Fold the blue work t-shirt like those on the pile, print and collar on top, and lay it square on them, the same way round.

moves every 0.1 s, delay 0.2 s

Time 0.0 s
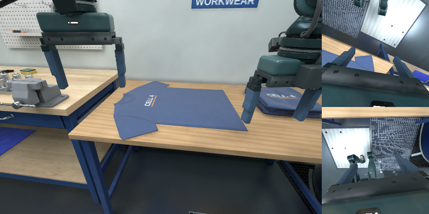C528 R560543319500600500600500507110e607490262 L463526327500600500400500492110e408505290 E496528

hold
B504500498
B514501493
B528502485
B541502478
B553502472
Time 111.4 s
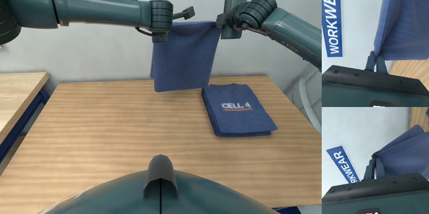C548 R554551408492539592503592461007e602546300 L498551403501539592501592461007e436515313 E500548

R504500523506501500500 L503500525506503500500
R503501522506501500500 L503500524506503500500
R503500521506501501500 L503500523506503500500
R502500521505501501500 L503500522505503500500
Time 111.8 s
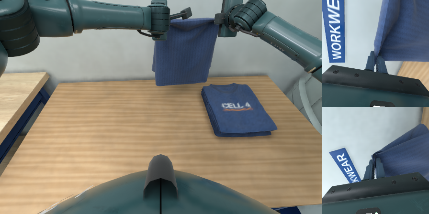C548 R555551417493533594503594467007e598547302 L499551412504533594499594467007e440519314 E500548

R502500519505501501500 L503500520505503500500
R502500517504501500500 L502499519505503500500
R503500515504501500500 L502500517504503500500
R502499514504501500500 L501500515503502500500
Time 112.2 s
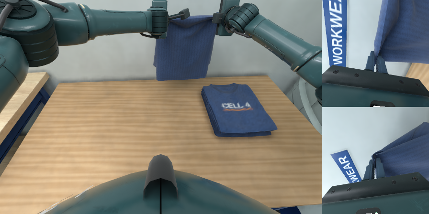C548 R556551425494526596501597474007e592548306 L501551422508526596498597474007e445524315 E500548

R501500512503500501500 L501500513503501500500
R501500509503500501500 L501499510503501500500
R501499507 L501500508503501500500
R501500505 L501499505
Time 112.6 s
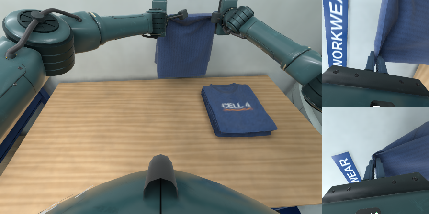C548 R557551432494521598501598479007e586548309 L501551429511521597497598479007e452530315 E500548

R500499503501500500500 L500500503
hold
L500500501
R500499500
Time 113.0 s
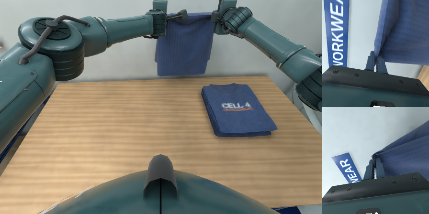C548 R557551434494519598501598481007e585548309 L501551431512519597497598481007e454531315 E500548

hold
hold
hold
R500499501 L500499500
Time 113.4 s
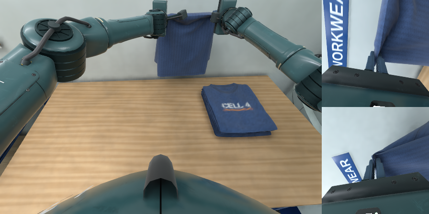C548 R557551434494519598501598481007e585548309 L501551431512519597497598481007e454531315 E500548

hold
hold
L500499500
hold
hold
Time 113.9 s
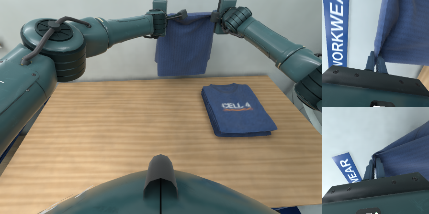C548 R557551434494519598501598481007e584548310 L501551431512519597497598481007e454531315 E500548

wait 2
B500499500
B500496500
B500492500
B500487500
B501482500
B501478500
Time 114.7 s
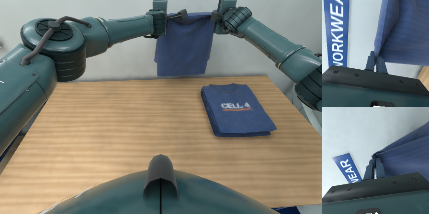C548 R557551434495519598501598481007e585548310 L502551431512519597497598481007e455531315 E500548

B501474500
B500470500
B500467500
B501465500
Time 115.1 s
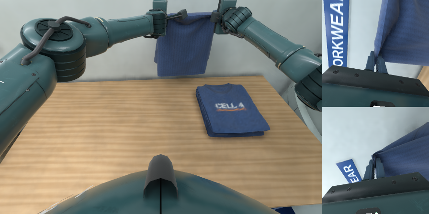C548 R557551434495519598501598481007e586548309 L501551431512519597497598481007e456531315 E500548

B501463499
B501462499
B501461500
B501461500
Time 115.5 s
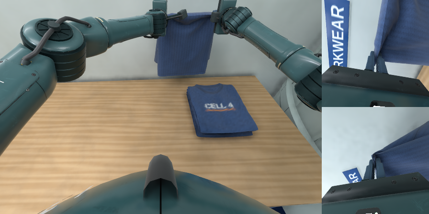C548 R557551434495519598501598481007e586548309 L501551431512519597497598481007e456531315 E500548

B501461500
B501462500
B501463500
B501466500
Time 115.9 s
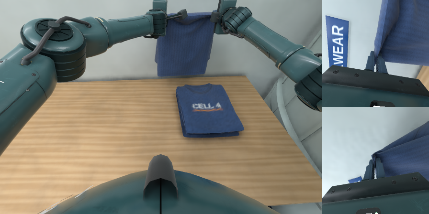C548 R557551434494519598501598481007e586548310 L501551431512519597497598481007e456531315 E500548

B500469500
B500472500
B500476500
B501479500
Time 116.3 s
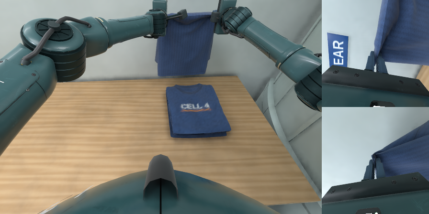C548 R557551434494519598501598481007e586548309 L501551431512519597497598481007e456531315 E500548

B501484500
B501488499
B500493499
hold
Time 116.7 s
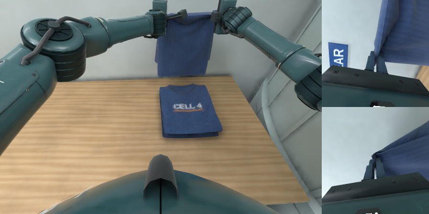C548 R557551434494519598500598481007e584548310 L501551431512519597497598481007e454531315 E500548

hold
hold
hold
hold
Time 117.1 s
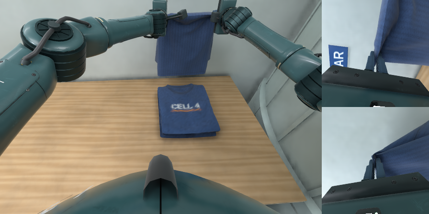C548 R557551434494519598501598481007e584548310 L501551431512519597497598481007e454531315 E500548

hold
hold
hold
hold
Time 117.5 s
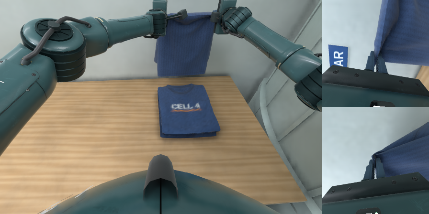C548 R557551434494519598501598481007e584548310 L501551431512519597497598481007e454531315 E500548

hold
hold
hold
hold
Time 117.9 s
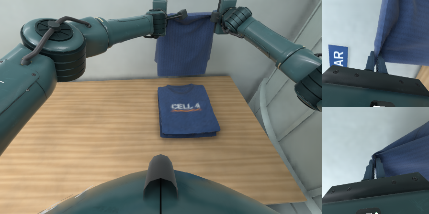C548 R557551434494519598501598481007e584548310 L501551431512519597497598481007e454531315 E500548

hold
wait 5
R499508500497500500500 L499508499
R498516499494500499500 L497517499
R498520499493500499500 L497521499
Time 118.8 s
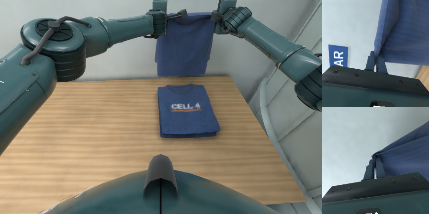C548 R557552434495521598501598479007e584548310 L501552431512519597497598481007e454532315 E500548

R498519499493500499500 L499519499499500500500
R500518498493500500500 L500517498
R500516497493500500500 L501516497499500500500
R500516497494500500500 L500516497498500500500
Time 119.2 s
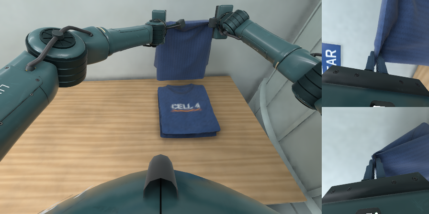C548 R556559434495530595502596470007e583548310 L501560431512520597497598480007e453535315 E500548

R499514497494499500500 L500515497497500500500
R500514496494500500500 L500513497
R501513495494500499500 L500513496498500500500
R500513495495500499500 L500512495497500501500
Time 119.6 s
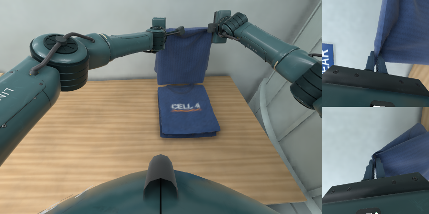C548 R556566432495539592502592461007e582548310 L501567429512524596497597477007e453538315 E500548

R501511495495500500500 L500511494496500501500
R501510492495500500500 L500509492496499500500
R501508489495500500500 L500508490496499500500
R500507486496500500500 L501507486494499501500
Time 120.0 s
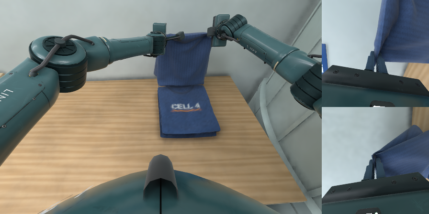C548 R556571431495545589502589455007e583548310 L501571427511528595497596472007e452538316 E500548

R501507483496500500500 L501507483493498501500
R502507481496500500500 L501506481493498501500
R502507481496500500500 L501507481493498501500
R501509482496500500500 L501509482494498501500
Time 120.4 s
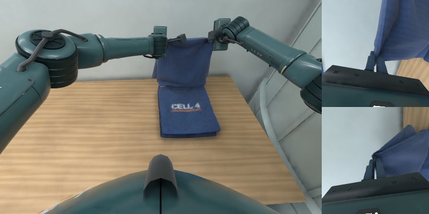C548 R557574423495551586503586449007e589550307 L501574420509537593497593463007e447535316 E500548

R500510483496500499500 L501510483494498500500
R501512484496500499500 L501512484494499500500
R501512484496500500500 L500512484494499500500
R501513484496500500500 L501513483495499501500
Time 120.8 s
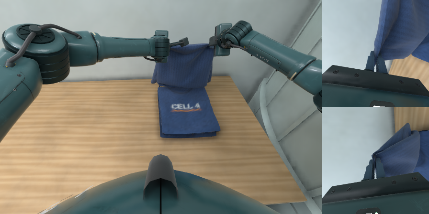C548 R557579416496556583504583445007e595551304 L501578413506545589497589455007e444533316 E500548

R501514483496500500500 L501513483495498501500
R501514483496500500500 L501514483494498500500e499497500
R502514483496500500500 L501515483494498500500
R501515483496500500500 L501515483495499500500
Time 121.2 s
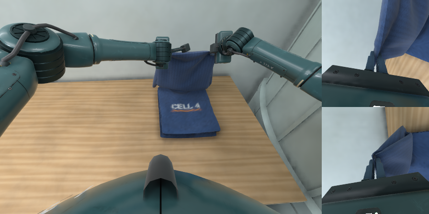C548 R558584409496560580503580440007e599553301 L502584406504552586498586448007e443533316 E500548

R501515483496500500500 L501515483495499500500
R501515483496500500500 L500515482495499500500
R501515483496500499500 L501515482494499500500
R501516482495500499500 L501515482494498501500
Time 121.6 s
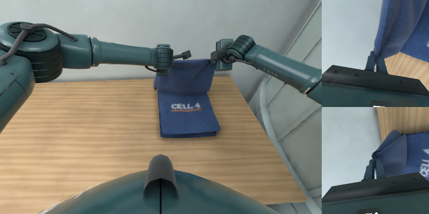C548 R558590402496564577503577436007e603555298 L502590399503557582499582443007e441533316 E500548

R501514483496500500500 L501514483495498501500
R501509489 L501510488497499500500
R500504495499500500500
L500500500499500500500
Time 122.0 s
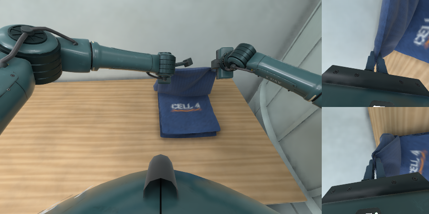C548 R558596396496568573504573432007e605556295 L503596392501563578499578437007e441534316 E500548

hold
hold
hold
hold
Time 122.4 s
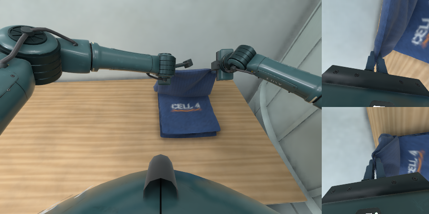C548 R558596395496568573504573432007e605556295 L503596392501563577499577437007e441534316 E500548

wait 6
Re498506499
Re495516498
Re493523496
Re491526496
Re490525496
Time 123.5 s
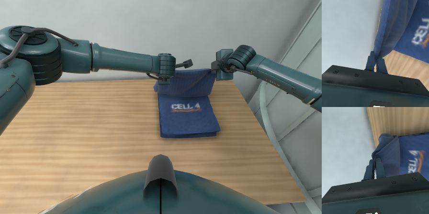C548 R558596395496568573504573432007e604562294 L503596392501563577499577437007e441534316 E500548

R500501500e488525496
Re487523496
Re484523497
Re482523497
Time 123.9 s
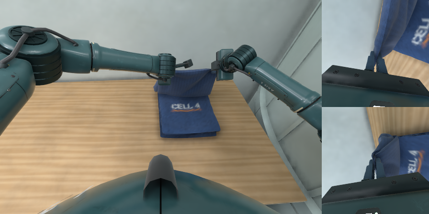C548 R558596396496568573504573432007e599572292 L503596392501563577499577437007e441534316 E500548

R500501500499500500500e482522497
Re488513498
hold
R500499500
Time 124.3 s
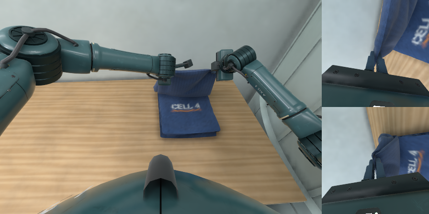C548 R558596396496569573504573432007e593580291 L503596392501563577499577437007e441534316 E500548

hold
hold
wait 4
R500506492499500500500 L500507493498500500500
R501513485497500500500 L500513485496499500500
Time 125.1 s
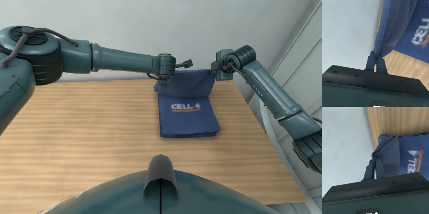C548 R558596396496569573504573432007e593580291 L503596392501563577499577437007e441534316 E500548

R501517481496500500500 L501517481495499500500
R501517481496500500500 L501517481495499500500
R501517481496500500500 L501517482495498500500
R501517482496500499500 L501517482495498500500
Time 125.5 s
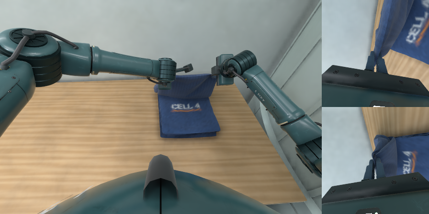C548 R559601390496571570504570429007e596583287 L503601387500567574500574433007e440536316 E500548

R501516483497500499500 L502516482495499500500
R501516483497500500500 L501516482495499500500
R501515484497500500500 L500515484496499500500
R502515484496500500500 L501515484496499500500
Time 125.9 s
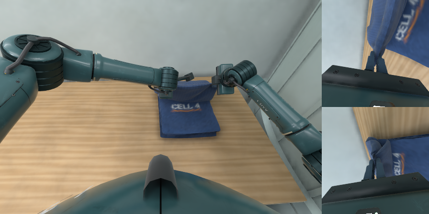C548 R559608382497574567504567426007e598585282 L503608379498572569501569428007e440539316 E500548

R501515484 L501515485496499500500
R501515485497500500500e503507489 L501515484496499499500
R501515485497500500500 L501515484496499499500
R501514486497500500500 L501514485496499500500
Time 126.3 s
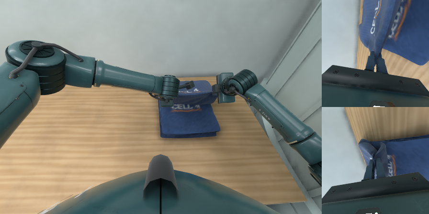C548 R559614376496577564504564423007e600587277 L504614373497576565502565424007e440542316 E500548

R501514486497500500500 L501514486496499500500
R501515486 L501515486497499500500
R501514486498500500500 L501514486497499500500
R500514486497500499500 L501513487497499500500
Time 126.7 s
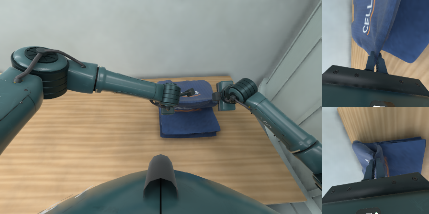C548 R560620370496580560504560420007e602589273 L504620367497579561504561421007e440545316 E500548

R501512488 L501513488497500500500
R501511489498500500500 L500512489497500500500
R501507493 L500507493
L500502497
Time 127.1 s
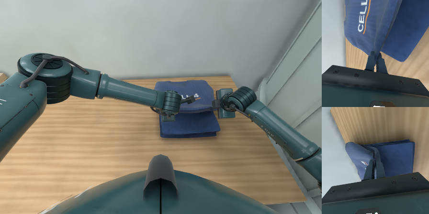C548 R560625365497581558505558419007e603590271 L504625362496581559505559419007e441547316 E500548

hold
hold
hold
R500504496499500500500 L501504495499500500500e502499500
R500509491498500500500 L501509491498500500500
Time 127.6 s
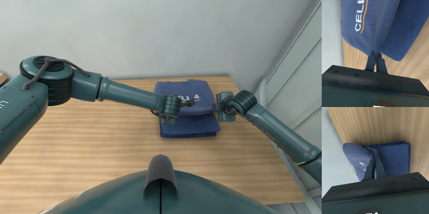C548 R560627363497582558504558418007e603590269 L504627360496582557505558418007e441548315 E500548

R501511489497500500500 L501511489497500500500
R501511490 L500511489497500499500
R501511490498500499500 L501510490497500499500
R500510490498500499500 L500510491
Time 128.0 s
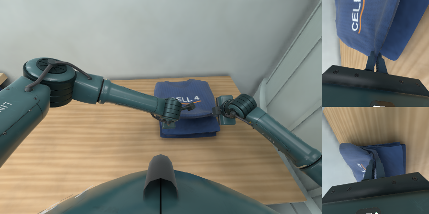C548 R560630360497583555504555417007e604590268 L505631357496583555505555417007e442549315 E500548

R500509491497500500500 L501510491498500500500
R501510491 L501510490498500500500
R501510491498500500500 L501509492498500500500
R500509492498500500500 L500508492498500500500
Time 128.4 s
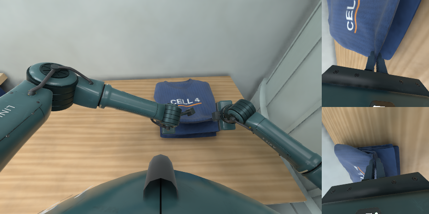C548 R561635356497585553505553415007e605591265 L505635352497585553505553415007e442552315 E500548

R500508492498500500500 L500508493498500500500
R501508493498500500500 L500508493498500500500
R500505495 L501505495498500500500
R500504497498500500500 L500503497
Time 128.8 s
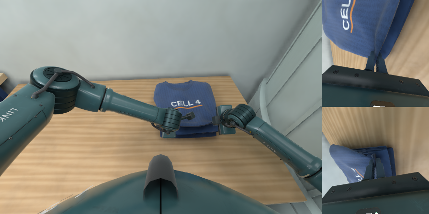C548 R561638353497586551505551414007e605591263 L505638350497586551505551414007e442554314 E500548

hold
hold
hold
hold
R500502499 L500502499499500500505
